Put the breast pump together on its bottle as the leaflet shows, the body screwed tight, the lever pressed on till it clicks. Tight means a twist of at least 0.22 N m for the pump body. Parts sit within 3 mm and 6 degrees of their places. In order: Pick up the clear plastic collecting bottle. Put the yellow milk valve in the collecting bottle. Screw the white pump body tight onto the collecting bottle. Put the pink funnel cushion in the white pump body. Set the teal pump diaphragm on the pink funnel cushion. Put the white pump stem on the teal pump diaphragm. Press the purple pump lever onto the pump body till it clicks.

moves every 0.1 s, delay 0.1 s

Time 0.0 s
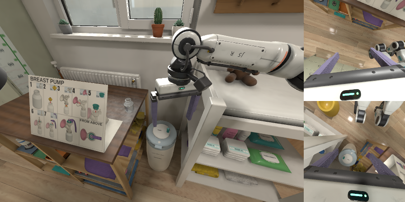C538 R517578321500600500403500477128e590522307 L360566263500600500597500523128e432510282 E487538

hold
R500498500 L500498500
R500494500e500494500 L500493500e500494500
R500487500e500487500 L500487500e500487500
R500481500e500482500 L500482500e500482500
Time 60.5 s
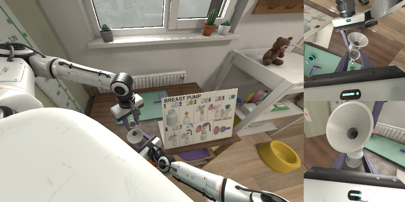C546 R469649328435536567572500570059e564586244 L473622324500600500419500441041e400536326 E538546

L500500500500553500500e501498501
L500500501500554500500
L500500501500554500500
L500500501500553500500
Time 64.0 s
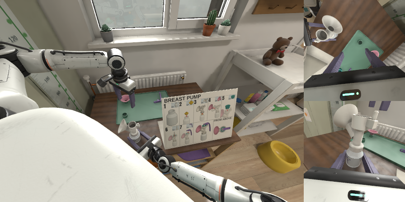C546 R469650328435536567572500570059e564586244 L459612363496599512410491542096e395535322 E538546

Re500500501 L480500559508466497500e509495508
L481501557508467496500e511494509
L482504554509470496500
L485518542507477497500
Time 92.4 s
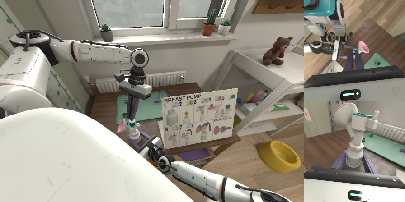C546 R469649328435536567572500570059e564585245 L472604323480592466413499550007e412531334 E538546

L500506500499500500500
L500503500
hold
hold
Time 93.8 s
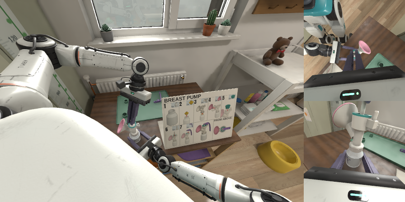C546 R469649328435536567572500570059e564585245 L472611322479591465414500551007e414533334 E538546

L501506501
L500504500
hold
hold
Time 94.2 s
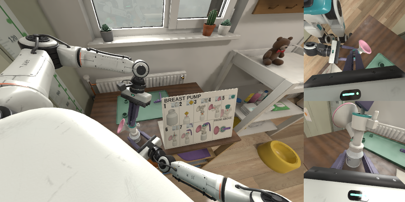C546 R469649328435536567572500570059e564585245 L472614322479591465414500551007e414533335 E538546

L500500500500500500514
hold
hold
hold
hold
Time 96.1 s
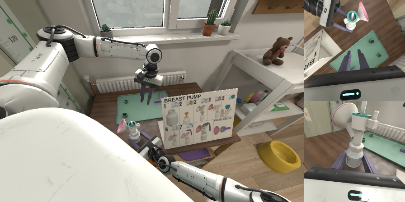C546 R469650328435536567572500570059e564585245 L491611363485599502405486527026e432529340 E538546

L528510560520491495503e525505504
L528509561519490494500e526506503
L529509560519491493500e527508502
L528510558518492492500e529512502
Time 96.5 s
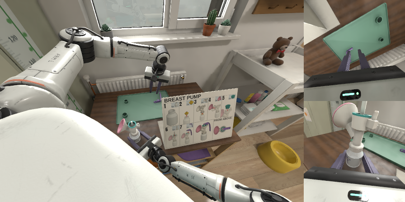C546 R469649328435536567572500570059e564585245 L503615389491596527401488508029e445531342 E538546

L526513555517492492500e529515500
L521523544514494493500
L515534531510496495500
L508545518506498497500
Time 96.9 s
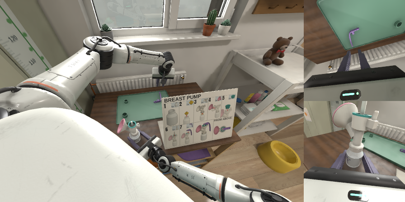C546 R469649328435536567572500570059e564585245 L513621409496589545400497497029e455537341 E538546

L503550507503500498500
L501541501502500499500
L501526500
L500513500
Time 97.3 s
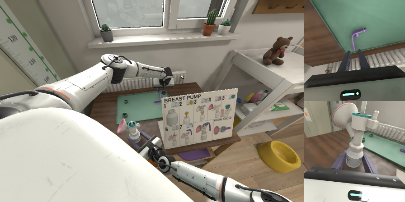C546 R469649328435536567572500570059e564585245 L515641413497587550400500494029e463551338 E538546

hold
hold
hold
hold
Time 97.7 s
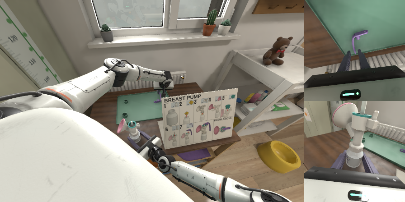C546 R469649328435536567572500570059e564585245 L515643413497586550400500494029e463552338 E538546

L500503500
L500506500
L501511500500501500500
L500515501
L500517500
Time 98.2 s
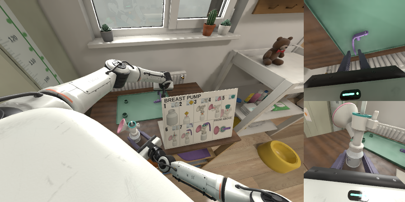C546 R469649328435536567572500570059e564585245 L515645413497586550400500495029e464554338 E538546

L500516500
L500512501
L501508500500501500500
hold
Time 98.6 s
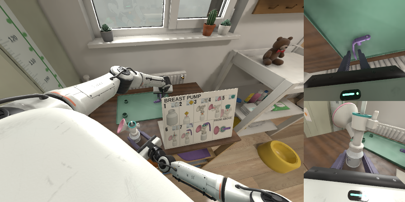C546 R469649328435536567572500570059e564585245 L515652413498587550400500495029e467558335 E538546

hold
L499500500500500500470
L499500501
hold
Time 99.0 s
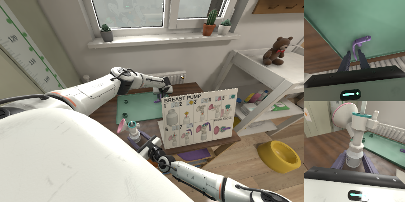C546 R469649328435536567572500570059e564585245 L515653414498586550400500496029e467559335 E538546

hold
hold
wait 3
L500496500
L500490500e496489504
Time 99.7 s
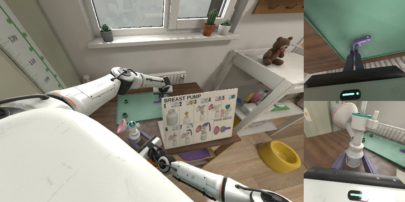C546 R469649328435536567572500570059e564585245 L515653414498587550400500496007e468559335 E538546

L499482499
L499476497498500500500
L497475488493500499500
L494476476487501499500
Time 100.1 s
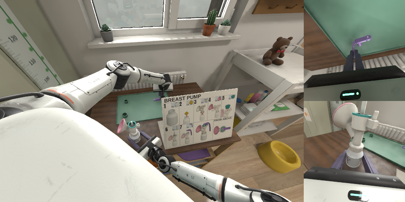C546 R469649328435536567572500570059e564585245 L515646413498587550400500496007e464553338 E538546

L488480463481502500500
L485484451475503499500
L484485444471503498500e474488503
L484483442470503498500e480490502
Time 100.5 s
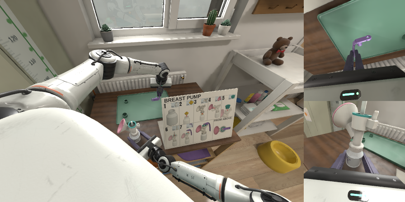C546 R469649328435536567572500570059e564585245 L510636397500597525400501499007e451545341 E538546

L484482441470504498500
L483481441470504498500
L483481441470504498500
L483480442470504497500
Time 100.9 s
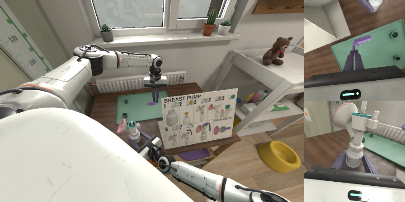C546 R469650328435536567572500570059e564585245 L503628372504598482400504503007e442543341 E538546

L483479442470503497500e487506498
L483478443470503496500e487506498
L483477443470503496500e486508497
L483478445470503496500
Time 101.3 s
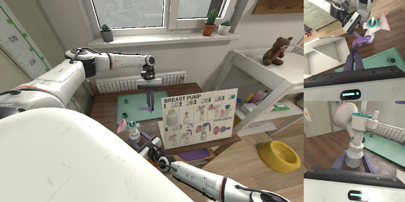C546 R469649328435536567572500570059e564585245 L495619346507581442401511505007e435545340 E538546

L485485454474502497500
L489495464480501497500
L493509478488501498500
L497519491494501499500
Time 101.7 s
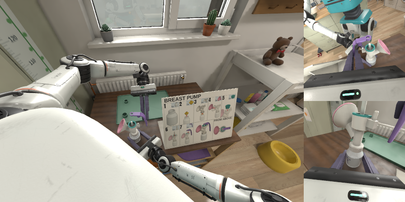C546 R469649328435536567572500570059e564585245 L489613325508552415402519502007e429552338 E538546

L500519497
L500514500
hold
L500502500
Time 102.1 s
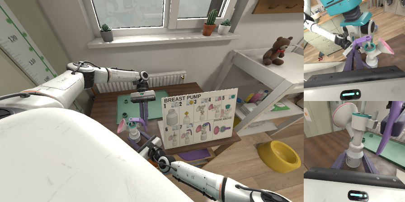C546 R469649328435536567572500570059e564585245 L488620324508549413402519502007e431555338 E538546

hold
hold
hold
L500501500
L500503500
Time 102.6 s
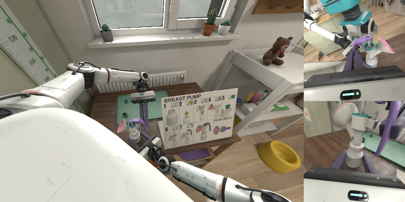C546 R469649328435536567572500570059e564585245 L488620324508549413402519502007e431555338 E538546

L500507500
L500510500e504500500
L500510500
L500509501
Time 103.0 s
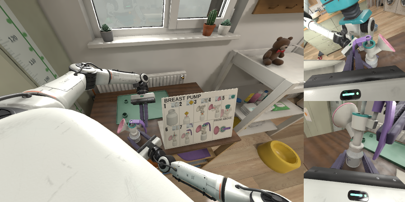C546 R469649328435536567572500570059e564585245 L488623323508549413402519502007e433556338 E538546

L500508500
L500505500
hold
hold
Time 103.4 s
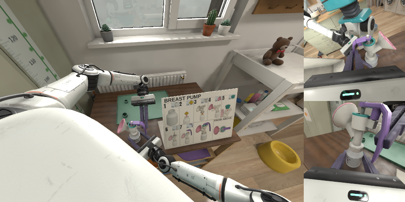C546 R469649328435536567572500570059e564585245 L488626324507549413402519502007e434557338 E538546

L500504500
L500507500
L500509500
L500511500
L499512501
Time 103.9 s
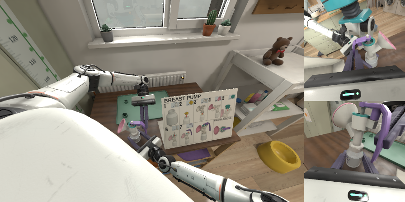C546 R469650328435535567572501570059e564586244 L488626324507548413402518502007e435558338 E538546

L499512500
L499513500
hold
hold
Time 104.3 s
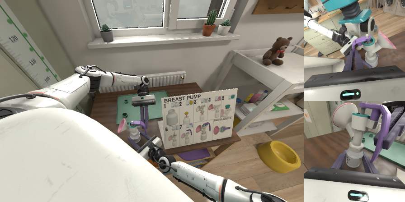C546 R469649328435535567572502569059e564586244 L489627324507547412402518502007e436559338 E538546

L498511500
L498508500
L499505500
L499503500
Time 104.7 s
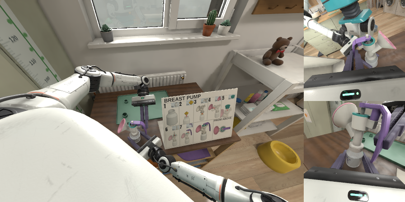C546 R469649328435535567572501569059e564586244 L488626324507548412402518502007e436558338 E538546

L499500500
L500497500
L500496500
hold
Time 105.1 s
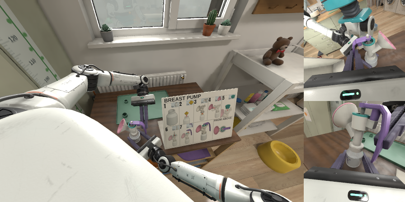C546 R469649328435536567572500570059e564585245 L488626324508549413402519502007e434557337 E538546

hold
hold
L500500500500500500500
hold
hold
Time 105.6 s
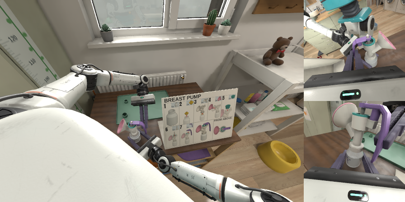C546 R469649328435536568572498570059e564585245 L488626323508550414402519502007e433557337 E538546

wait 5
L500500500500500500511
hold
hold
hold
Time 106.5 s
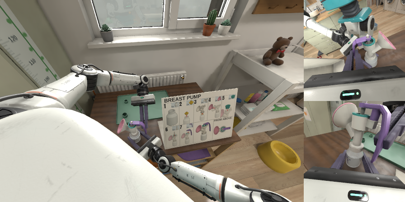C546 R469649328435536567572500570059e564585245 L488626323507550414402519502018e433557337 E538546

R499501499500500500531 L500500501
L499496504
L499492509499500500500
L499489516
